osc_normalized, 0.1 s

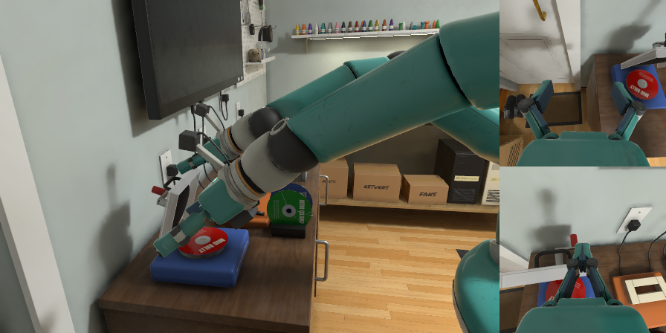R 800 -173 222, 87 -12 -47, -10 -99 7, 0. L 697 110 223, 79 -3 -61, -5 -100 -1, 96. Camera 479 544 490, 21 -92 -34, -98 -21 -4

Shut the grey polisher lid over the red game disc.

[-0.108, -0.001, -0.064, -0.004, 0.029, -0.011, 1.00, 0.000, 0.000, 0.000, 0.000, 0.000, 0.000, -0.99]
